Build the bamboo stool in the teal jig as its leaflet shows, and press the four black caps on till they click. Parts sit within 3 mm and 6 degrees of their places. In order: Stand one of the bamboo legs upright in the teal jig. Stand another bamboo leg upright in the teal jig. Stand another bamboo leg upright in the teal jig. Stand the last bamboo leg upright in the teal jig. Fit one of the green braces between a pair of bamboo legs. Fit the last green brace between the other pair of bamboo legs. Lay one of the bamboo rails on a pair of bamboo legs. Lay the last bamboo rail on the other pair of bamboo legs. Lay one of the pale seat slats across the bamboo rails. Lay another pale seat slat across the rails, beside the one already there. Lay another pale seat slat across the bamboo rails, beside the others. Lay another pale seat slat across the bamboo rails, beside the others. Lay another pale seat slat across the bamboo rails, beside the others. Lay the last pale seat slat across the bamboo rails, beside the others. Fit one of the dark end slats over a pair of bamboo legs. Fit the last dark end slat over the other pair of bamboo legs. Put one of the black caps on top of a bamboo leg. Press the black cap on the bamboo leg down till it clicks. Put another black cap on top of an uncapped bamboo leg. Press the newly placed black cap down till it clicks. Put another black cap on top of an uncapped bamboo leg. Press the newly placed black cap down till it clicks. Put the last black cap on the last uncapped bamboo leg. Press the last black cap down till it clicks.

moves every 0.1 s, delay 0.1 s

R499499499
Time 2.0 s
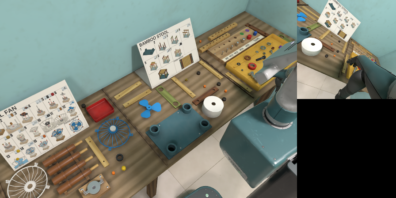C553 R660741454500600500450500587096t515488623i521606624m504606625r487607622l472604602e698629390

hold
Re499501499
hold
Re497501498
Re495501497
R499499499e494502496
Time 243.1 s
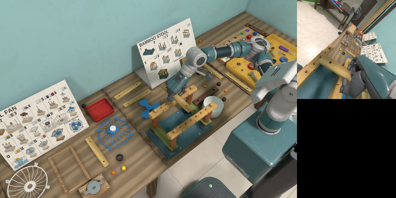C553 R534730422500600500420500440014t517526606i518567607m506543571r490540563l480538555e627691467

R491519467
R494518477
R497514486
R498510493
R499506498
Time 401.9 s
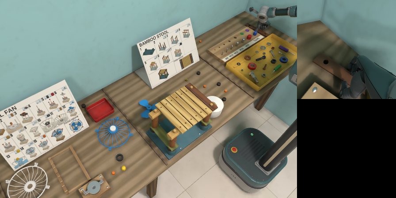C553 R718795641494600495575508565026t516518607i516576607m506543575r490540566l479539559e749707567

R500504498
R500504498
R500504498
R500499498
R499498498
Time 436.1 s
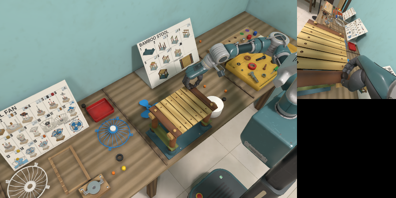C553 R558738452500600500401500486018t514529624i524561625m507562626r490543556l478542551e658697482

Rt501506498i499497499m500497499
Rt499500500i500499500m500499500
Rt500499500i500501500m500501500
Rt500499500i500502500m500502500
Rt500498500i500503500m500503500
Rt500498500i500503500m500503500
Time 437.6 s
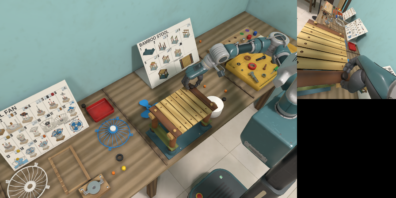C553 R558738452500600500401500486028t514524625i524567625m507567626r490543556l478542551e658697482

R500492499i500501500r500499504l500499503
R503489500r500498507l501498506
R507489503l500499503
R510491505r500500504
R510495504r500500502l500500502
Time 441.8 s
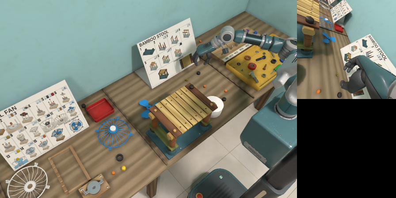C553 R580750507500600499400500505033t515523625i524571625m506571626r490541566l479539560e680703478

R513532538501505500500e494509500
R511535534501504500500
R509540527501503500500
R506540518501502500500
R504538509
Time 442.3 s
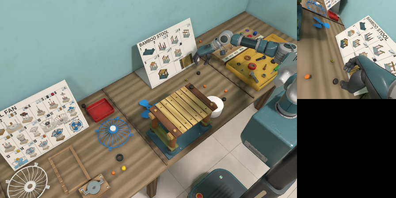C553 R586770525500600500401500512033t515523625i524571625m506571626r490541566l479539560e676709478

R502531503
R500521500500501500500
R500512499
hold
R500500498
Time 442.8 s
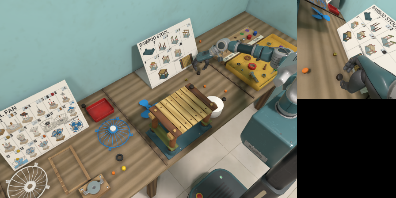C553 R587783527500600500401500513033t515523625i524571625m506571626r490541566l479539560e673716477

hold
hold
R500503498
R499508498
R499513498
R500515498e495505500
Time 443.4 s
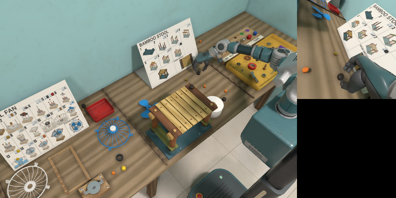C553 R587786527500600500401500513033t515523625i524571625m506571626r490541566l479539560e672718477

R500512498
R500506499501500500500
hold
hold
hold
R500501499
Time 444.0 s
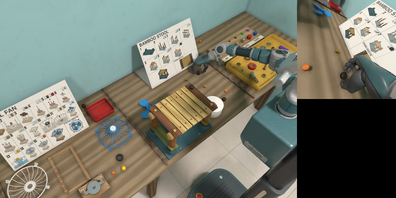C553 R587790527500600500401500513033t515523625i524571625m506571626r490541566l479539560e672719477

R500503499
R499504498
R499505498
R500505498
R500499498
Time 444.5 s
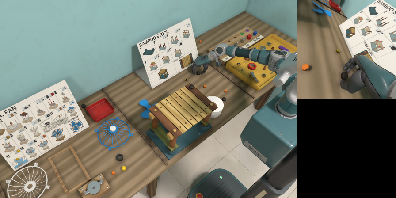C553 R586792527500600500401500513033t515523625i524571625m506571626r490541566l479539560e671720477

hold
hold
R501499499
hold
hold
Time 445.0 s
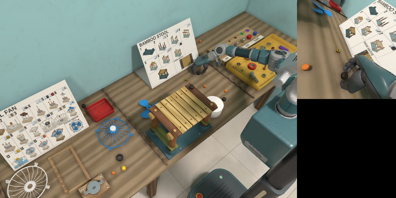C553 R586792527500600500401500513033t515523624i524571625m506571626r490541566l479539560e671720477

Rt500502500i500498500m500497500
Rt500505500i500495500m500494500
Rt500505500
Rt500505500i500495500m501494500
Rt500505500i500495500m501494500
Rt500505500i500495500m500494500
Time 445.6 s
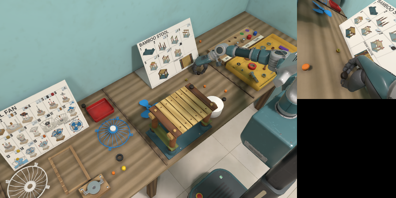C553 R587792527500600500401500513022t515528625i524565625m506564626r490541566l479539560e671720477

Rt500500499i500495500m500499500
Rt500505498i500499499m500497498l500500499
Rt501510497i499498499m500496498r500500498l500500498
Rt501514496i499497498m499494497r500500497l501500497
R500499498t501513497i499495499
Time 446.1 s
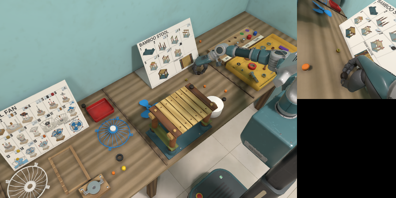C553 R586792527500600500401500513018t515529624i524563625m507562625r490541565l479539559e671720477

Rt501511497r500500497l501501497
Rr500500497
Rl500500498
Rr500500497l500500498
hold
R500496499r499501497l500501498
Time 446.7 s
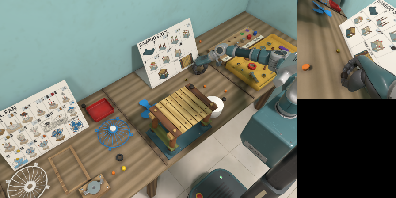C553 R587792527500600500401500513017t515530624i524563626m506562625r491540559l479539554e671720477

R500491499
R500481498
R500472498t500511497i499494498r500501498l500501498
R500460498
R499452497500499500500
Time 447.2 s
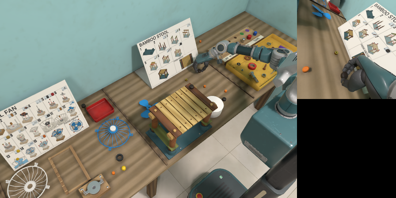C553 R587783527500600500401500513017t515530624i524563625m506562625r490542557l478541552e674715478

R499448492500498500500e508478503
R499449487500498500500
R499449480500497500500
R499450475500496500500
R499452472500495500500
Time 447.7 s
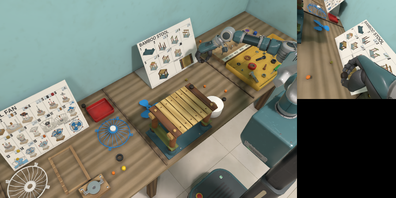C553 R586758522500600501401500510017t515530624i524563625m506562625r490542556l478541551e679706478

R498454470499495499500
R497458466499495499500e507483499
R497464462499495500500
R498472456500495500500
R498479451500495500500
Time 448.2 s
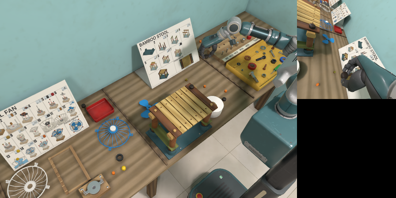C553 R585735505500600500400500501017t515530624i524563625m506562625r490542556l478541551e684697477

R497485448499495500500
R497489447499495500500
R497491451500495500500
R497492458500496500500
R498494469499497500500
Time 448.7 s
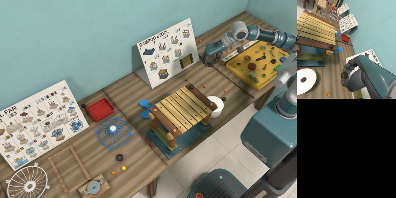C553 R584727479500600501400500492017t515530624i524563625m506562625r490542556l478541551e687695476

R499496479499498500500
R499498489
R499499495
hold
hold
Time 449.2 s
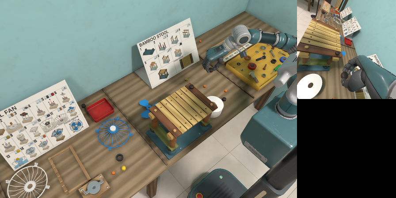C553 R583726470500600500401500489017t515530624i524563625m506562625r490542556l478541551e686695477

hold
B495505500
B485515499
B474526499
B465534499
B460539498
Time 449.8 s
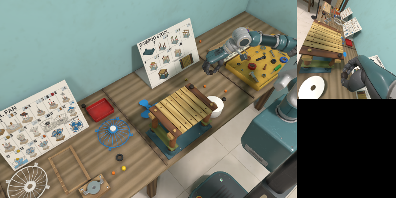C553 R582726463500600499401500489017t515530624i524563625m506562625r490542556l478541551e685695469

B459540498
B463537498
B470530499
B479520499
Rt500510498i499494498r500501500l500501500 B490509500
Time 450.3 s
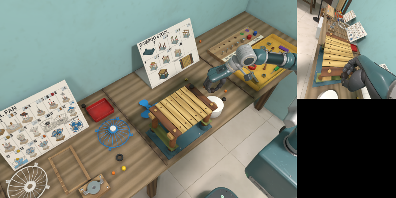C553 R579725434500600500401500490017t515530624i524563625m506562625r490542556l478541551e683695440

hold
Rm501495498
hold
hold
hold
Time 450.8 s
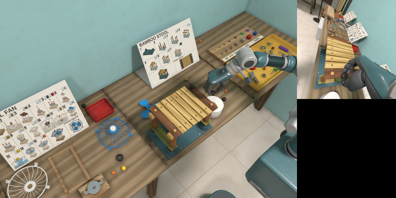C553 R579726432500600500400500490018t514529624i524562625m507562625r490543556l478542551e682695437

hold
Rt501512497m499496499
hold
hold
R500497495
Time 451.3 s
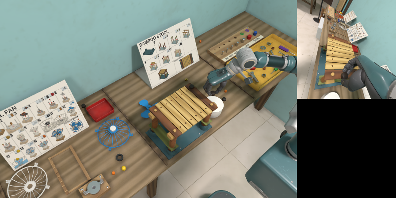C553 R579726431500600500401500490018t514529624i524562625m506562626r490543556l478542551e682695437

R500496491500499500500
R499497488
R499499487500499500500
R499500487500498500500t503511497m500495498
R500502488
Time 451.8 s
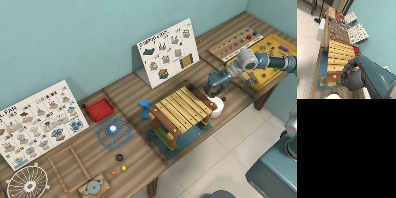C553 R579725426500600500401500488018t514530624i524562625m506562626r490543556l478542551e682694437

R500504492
R500505496
hold
R499501498
hold
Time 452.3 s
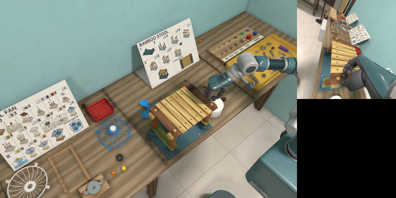C553 R579726424500600500401500487017t515530624i524562625m506562625r490543556l478542551e682695437

hold
R500504499
R501509499
R501515499
R501517498
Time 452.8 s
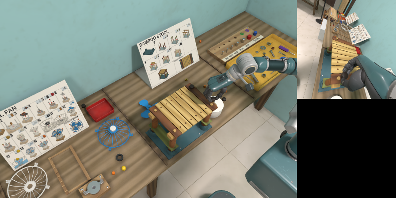C553 R579728424500600500401500487017t515530624i524562625m506562625r490543556l478542551e682696437

R500514498
R500510498
Rt500511497
hold
hold
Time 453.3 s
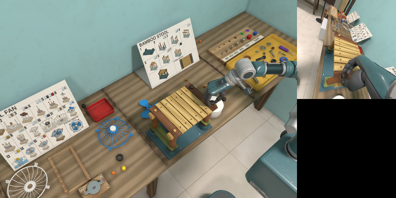C553 R579735424500600500401500487017t515530624i524562625m506562625r490543556l478542551e683698436

R499501499
R499503499
R500504498
R500504498
R500505498
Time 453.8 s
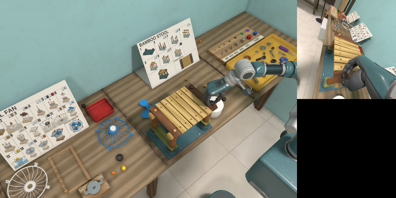C553 R579736424500600500401500487017t514530624i524562625m506562625r490543556l478542551e683699436

R500505499
R500505499
R499504499
R500500498
hold
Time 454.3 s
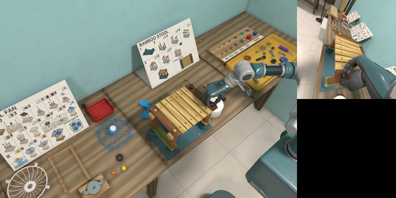C553 R579738424500600500401500487017t514530624i524562625m506562625r490543556l478542551e683699436

hold
hold
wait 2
Rt502510497
Rt501504499i499498499m500498499
Rt500499500i500501500m500501500
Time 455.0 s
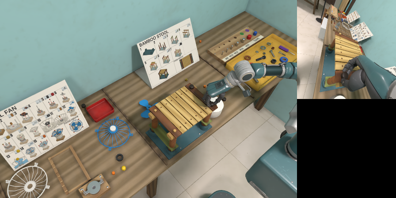C553 R579738424500600500401500487017t514530624i524562625m506562625r490543556l478542551e683699436

hold
Rt500499500i500502500m500502500
Rt500498500i500502500m500502500
R499499499t500497500i500503500m500504500
hold
Rt500499500i500501500m500503500
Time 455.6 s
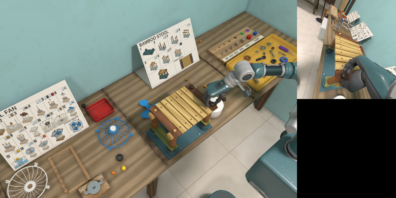C553 R579738424500600500401500487025t514526624i524566625m506566625r490543556l478542551e683699436

Ri500501500r500497503l500500503
Rt501500500r500498506l501498505
R500499498r500499505l501497506
Rr500500503l500499503
R500496498r500500502l500500502
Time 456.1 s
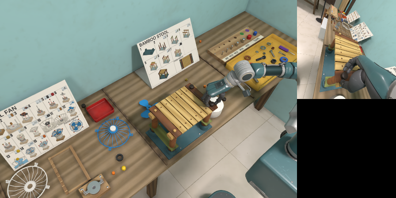C553 R579738424500600500401500487027t515526624i524567625m506568625r490541561l479540556e683699436

R500491499r500500502l500500502
R503489501r500500502
R507489503r500500502
R510492504r500500502l500500501
R509495504r500500502
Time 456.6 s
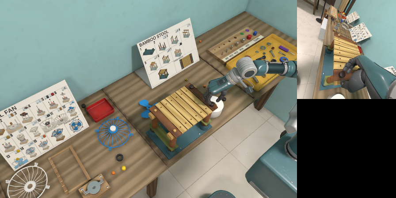C553 R581734425500600500401500487027t515526624i524567625m506568625r490540564l478540559e685698436

R506498502
Rl501499501
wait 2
R500500498
hold
R500501498
hold
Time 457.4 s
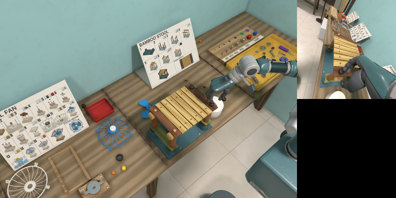C553 R584733427500600500401500487027t515526624i524567625m506568625r490540566l479539560e687698435

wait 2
R500500498
R500502498
R500504498
R500505499
R500505499
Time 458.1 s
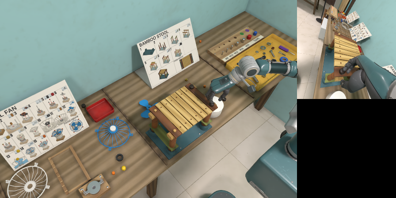C553 R584734426500600500401500487027t515526624i524567625m506568625r490540566l479539560e688698434

R500507499i500501501
R500508498
R501510499
R499500499500500500500
R501500499500500499500i500504502
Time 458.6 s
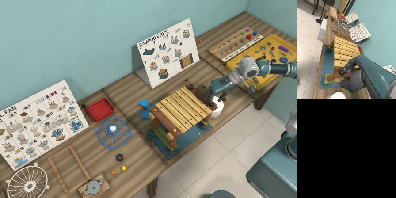C553 R583735426498600500401498487026t515526624i523565625m506568625r490540566l479539560e688699434

hold
Ri500502500
R500501498
hold
Rm500501500
R501498498501500498500t500497500i501504500m500503500
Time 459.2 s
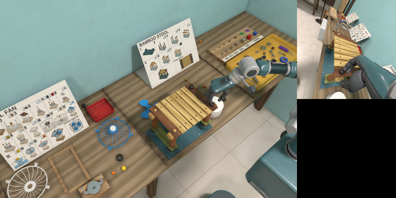C553 R583735426498600499401498487028t515526624i523568625m506568625r490540566l479539560e688699434

R501494498
R501488500i500503500
R503484503500501500500i499500500
R508486510500502500500
R513492517500502500500i500499500
